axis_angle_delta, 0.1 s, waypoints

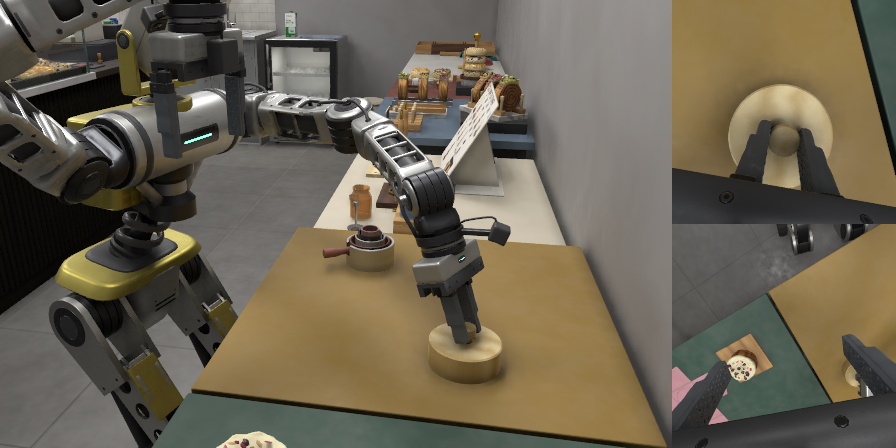R 340 -250 355, 0 0 -100, 0 100 0, 110. L 627 -54 57, 36 -8 -93, -20 -98 0, 27. Base. Camera 813 -820 530, -43 82 -37, 89 46 0

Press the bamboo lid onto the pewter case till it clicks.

right position: 0.0 0.1 0.0
left position: -0.1 0.1 1.9; rotation: 0.26 0.04 0.97 0.2; gripper: 0.0
base: 0.0 0.0 0.0
